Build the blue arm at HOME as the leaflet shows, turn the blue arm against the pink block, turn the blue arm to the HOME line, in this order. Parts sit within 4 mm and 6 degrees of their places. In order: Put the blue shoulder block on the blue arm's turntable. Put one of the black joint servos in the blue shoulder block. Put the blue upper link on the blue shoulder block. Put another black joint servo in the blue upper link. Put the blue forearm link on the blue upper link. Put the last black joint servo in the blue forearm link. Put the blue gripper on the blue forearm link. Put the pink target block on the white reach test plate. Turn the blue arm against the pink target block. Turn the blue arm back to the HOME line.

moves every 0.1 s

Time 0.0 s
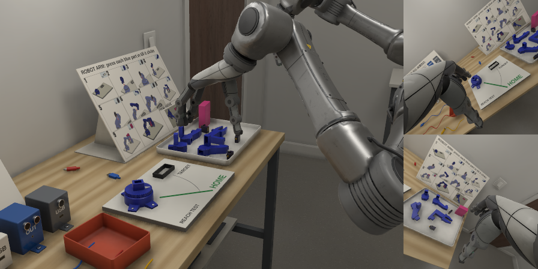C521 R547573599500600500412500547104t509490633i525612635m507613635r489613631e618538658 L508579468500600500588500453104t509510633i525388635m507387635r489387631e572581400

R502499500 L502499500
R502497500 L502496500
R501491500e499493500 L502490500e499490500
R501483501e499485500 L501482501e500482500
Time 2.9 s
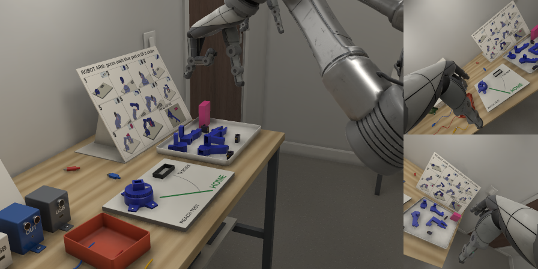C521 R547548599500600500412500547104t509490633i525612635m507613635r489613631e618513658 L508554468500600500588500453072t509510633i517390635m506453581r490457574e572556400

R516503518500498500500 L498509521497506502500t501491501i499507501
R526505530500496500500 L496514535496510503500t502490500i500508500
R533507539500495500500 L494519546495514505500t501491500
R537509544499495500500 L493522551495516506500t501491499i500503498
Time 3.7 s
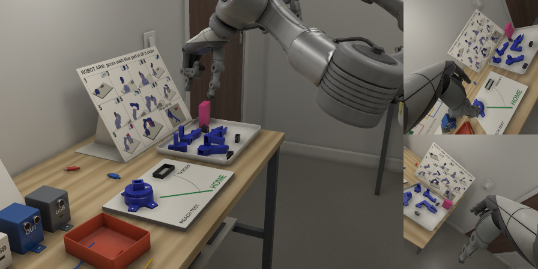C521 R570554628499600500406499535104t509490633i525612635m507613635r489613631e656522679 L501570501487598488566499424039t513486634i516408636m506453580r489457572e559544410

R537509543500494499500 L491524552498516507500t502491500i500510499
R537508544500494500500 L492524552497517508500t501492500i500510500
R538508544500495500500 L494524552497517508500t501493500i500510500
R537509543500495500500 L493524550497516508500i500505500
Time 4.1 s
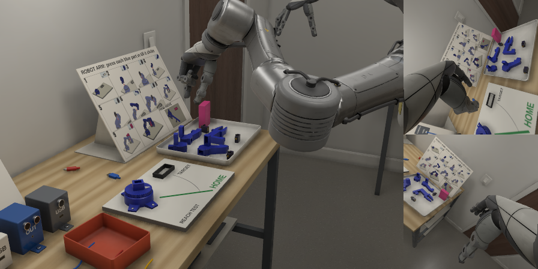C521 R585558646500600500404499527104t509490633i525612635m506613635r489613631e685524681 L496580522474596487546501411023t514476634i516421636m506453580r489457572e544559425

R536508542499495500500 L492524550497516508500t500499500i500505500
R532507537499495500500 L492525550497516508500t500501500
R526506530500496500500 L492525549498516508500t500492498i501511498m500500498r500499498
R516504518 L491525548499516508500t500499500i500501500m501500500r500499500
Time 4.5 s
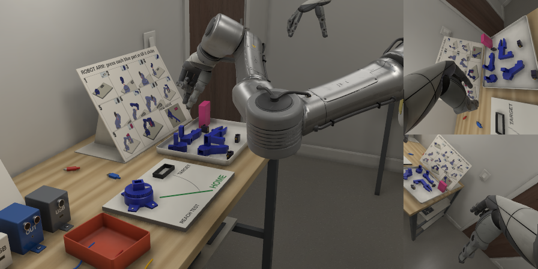C521 R597561661499600500402499520104t509490633i525612635m506613635r489613631e708520674 L492589540463592489528499404020t514475634i517425636m506453580r489457572e535570442

R507501507 L491525548500516508500m500500501
L492529545500515508500r500500501
L493534539500513507500
L496536525500509505500
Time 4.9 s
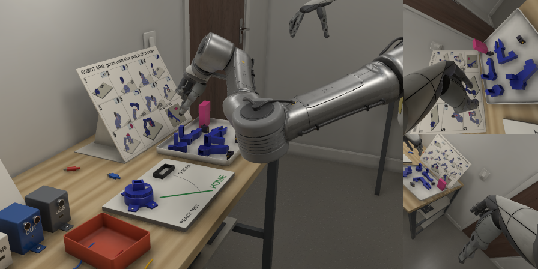C521 R599562665499600500402500520104t509490633i525612635m506613635r489613631e710519673 L487603562452587497504499400018t515473634i517426636m507453581r489456571e532579456

L499534510
L501524501
hold
hold
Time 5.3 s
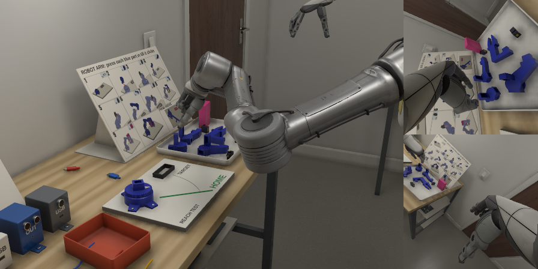C521 R600562664499600500402499520104t509490633i525612635m506613635r489613631e710519672 L486613565450586499501499400018t515474634i517425636m507453581r489456571e534585458

hold
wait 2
R501499498
R501498497 L501498498
hold
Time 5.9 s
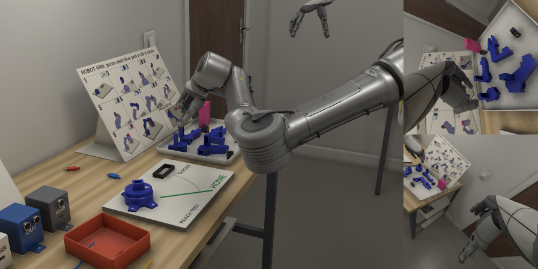C521 R600562664499600500402500520104t509490633i525612635m506613635r489613631e710519673 L486612565450586499501499400018t515474634i517425636m507453581r489456571e534585458

hold
hold
L498510500500501500500
L495520500501501500500
R501499498 L493528500501501500500
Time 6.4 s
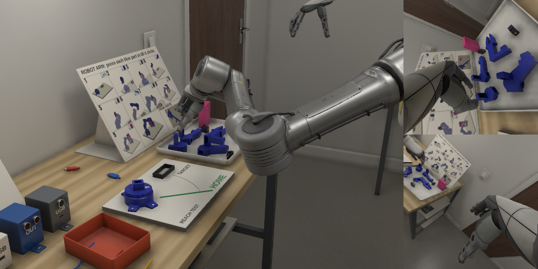C521 R600562664499600500402499520104t509490633i525612635m506613635r489613631e710519673 L485616565450586500500500400018t515474634i517425636m507453581r489456571e535587458

L491529500
L493523500
L495513499
hold
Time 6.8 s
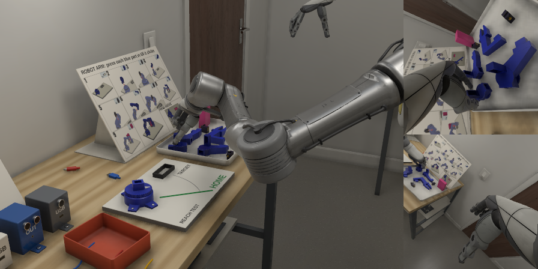C521 R600562664499600500402500520104t509490633i525612635m506613635r489613631e710519672 L482626565450587500499500400018t515474634i517425636m507453581r489456571e537591459

hold
R501499499 L500499499
Lt501497500i500504500
Lt501495500i500505500
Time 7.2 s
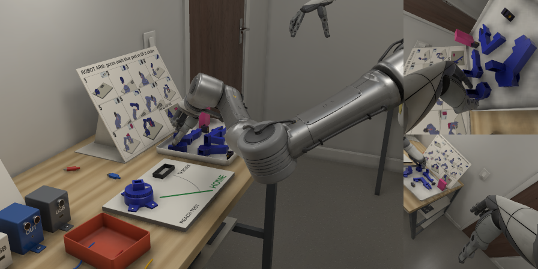C521 R600562664499600500402499520104t509490633i525612635m506613635r489613631e710519672 L482626565450586500499500400017t515473634i517426636m507453581r489456571e537591459

Li500506500
Lt501496500i500506500
Lt501497501i500506500
Li500506500
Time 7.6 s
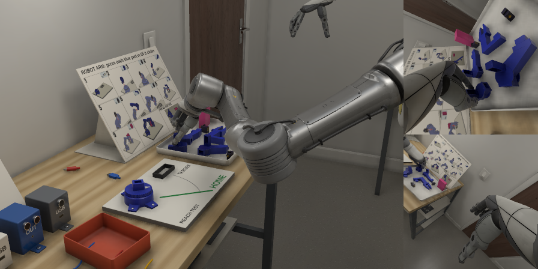C521 R600562664499600500402500520104t509490633i525612635m506613635r489613631e710519672 L482626565450586500499500400009t515468634i517432636m507453581r489456571e537591459

Lt500496500i500506500
Lt501494500i500503500
Lt501490497i502509497m500500499r500500499
Lt503475491i505524489m500500497r500500497
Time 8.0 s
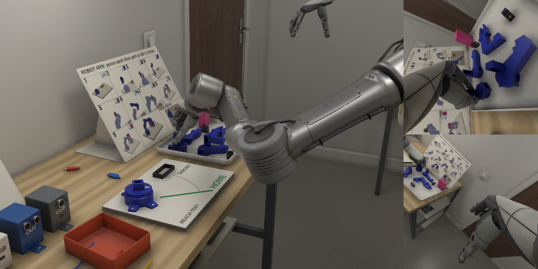C521 R600562664499600500402500520104t509490633i525612635m506613635r489613631e710519672 L482626565450586500499500400005t516466635i517436637m507453581r489456571e537591459

Lt505462482i508537479m500500496
Lt505459479i508539477r500500497
L501499499t505459479i508539477m500500497r500500497
Lt505459479m500500497r500500497
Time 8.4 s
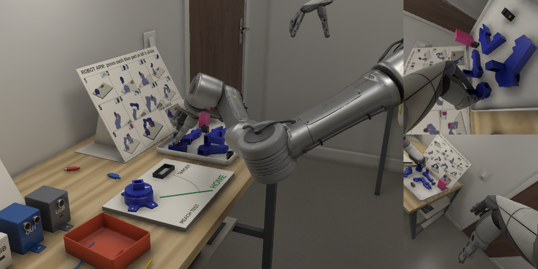C521 R600562664499600500402500520104t509490633i525612635m506613635r489613631e710519672 L482626565450586500499500400002t516464634i517437635m507453577r489456567e537591459

Lt505460480m500500497r500500497
Lt505461480m500500497r500499497
L501496499t505461480i508540477m500500497r500499497
L501489499t505461480m500500497r500499497
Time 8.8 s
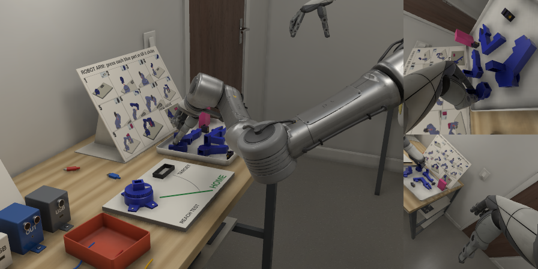C521 R600562664499600500402500520104t509490633i525612635m506613635r489613631e710519672 L482626565450586500499500400002t516464634i518437636m507453573r489455564e537591459

L500479499t505461480m500500497r500499497
L500469499t505461480m500500497
L501468499t505461480m500500497r500499498
L501474499t505461480m500499498
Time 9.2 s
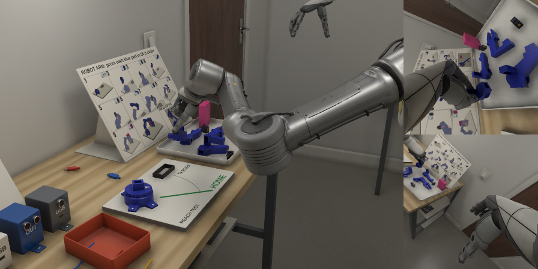C521 R600562664499600500402500520104t509490633i525612635m506613635r489613631e710519672 L482616565450586500499500400002t516463634i517437636m507452569r489454561e534585459

L501483499t505461480m500499498
L500492499t505461480
Lt505461480
Lt505461480
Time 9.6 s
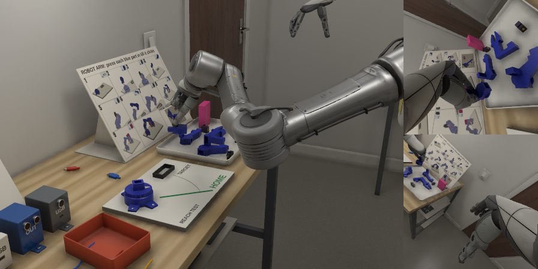C521 R600562664499600500402500520104t509490633i525612635m506613635r489613631e710519672 L482611565450586500500500400003t516463634i517437636m507451568r489454560e533583459

L501499499t505461480
L500498496501498498500t505461480
L499495491501495495500t505461480i509541476
L497493485502491493500t504461480
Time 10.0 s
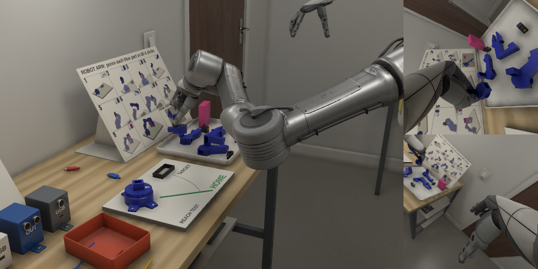C521 R600562664499600500402500520104t509490633i525612635m506613635r489613631e710519672 L482611564453588500503501400003t516463634i517437636m507451568r489454560e533583458

L495491479502488490500t505461480
L494490476502486488500t505461480
L494489475503486488500t505461480
L494490475503485488500t505461480
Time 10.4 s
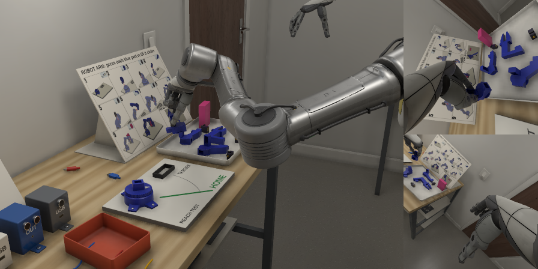C521 R600562664499600500402499520104t509490633i525612635m506613635r489613631e710519672 L480607555467594496522503402003t516463634i517437636m507451567r489454560e534580454

L493490475503485488500t505461480
L494491476503486488500t505461480
L494491475504486488500t504461480
L494493474506485489500t504461480
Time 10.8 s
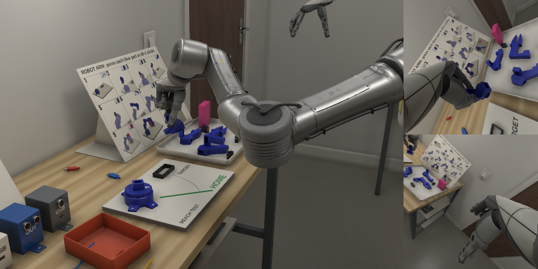C521 R600562664499600500402500520104t509490633i525612635m506613635r489613631e710519672 L478604546483598495540502408003t516463634i517437636m507451567r489454560e535577448

L494496473508485491500t504461480
L495499473509486492500t504461480
L495499473510486492500t504461480
L495499473510486492500t504461480
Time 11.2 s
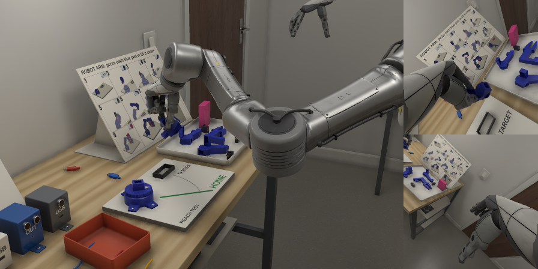C521 R600562664499600500402499520104t509490633i525612635m506613635r489613631e710519672 L476603534498600507561507421003t516463634i517437636m507451567r489454560e539578439

L495499473510486492500t504461481
L495500474510486492500t504461481
L495500474510486493500t504461481i509541476
L496500473510486493500t504461480
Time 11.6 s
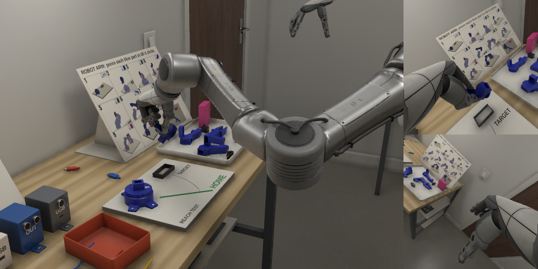C521 R600562664499600500402499520104t509490633i525612635m506613635r489613631e710519672 L474603525506598521575510434003t516463634i517437636m507451567r489454560e546580431

L496500473510486492500t504461480
L496500473510486492500t504461481
L496501474510486492500t504461481
L496501474510486492500t504461481
